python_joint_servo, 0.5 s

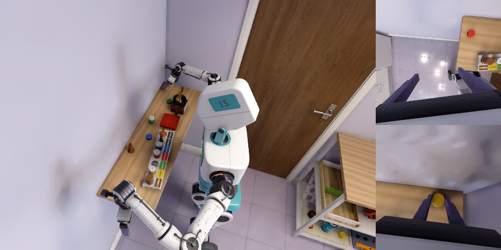R joints 67 87 -77 55 -76 55 -22, 436 -755 20, 43 -12 -90, -25 -97 1, 42. L joints 117 62 -92 93 104 -111 33, 441 370 235, 0 0 -100, 0 -100 0, 128. Torso joints 386. Base. Camera 258 752 1335, -2 -65 -76, -99 -7 9
right.servo_j([1.162, 1.514, -1.350, 0.958, -1.319, 0.968, -0.378])
right.gripper.move(0.042)
left.servo_j([2.039, 1.081, -1.610, 1.615, 1.818, -1.931, 0.577])
left.gripper.move(0.128)
torso.move(0.386)
base.move(0.000, 0.000, 0.000)

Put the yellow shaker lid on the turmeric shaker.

right.servo_j([1.246, 1.602, -1.247, 1.194, -1.449, 1.125, -0.254])
right.gripper.move(0.034)
